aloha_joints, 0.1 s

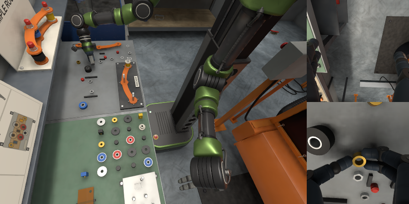R joints 9 24 54 37 -93 67, 577 -228 9, 0 0 -100, 20 -98 0, 14, tips 0 -16 129, 12 14 131, -12 16 131. L joints 64 -8 109 -40 -108 -77, 162 540 96, 3 8 -100, -100 7 -2, 126, tips 0 75 145, 12 -74 147, -12 -74 147. Torso joints 789. Base. Camera 417 519 702, -21 -50 -84, -97 20 12
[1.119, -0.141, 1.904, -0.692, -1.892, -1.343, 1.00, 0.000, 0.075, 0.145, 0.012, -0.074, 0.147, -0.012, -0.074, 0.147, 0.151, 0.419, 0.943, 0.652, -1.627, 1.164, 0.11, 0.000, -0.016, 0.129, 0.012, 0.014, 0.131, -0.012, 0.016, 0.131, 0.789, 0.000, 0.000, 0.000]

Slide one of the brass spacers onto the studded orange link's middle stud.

[1.120, -0.141, 1.905, -0.691, -1.891, -1.344, 1.00, 0.000, 0.075, 0.145, 0.012, -0.074, 0.147, -0.012, -0.074, 0.147, 0.125, 0.344, 1.103, 0.662, -1.680, 1.237, 0.00, 0.000, -0.013, 0.128, 0.012, 0.013, 0.130, -0.012, 0.013, 0.130, 0.790, 0.000, 0.000, 0.000]
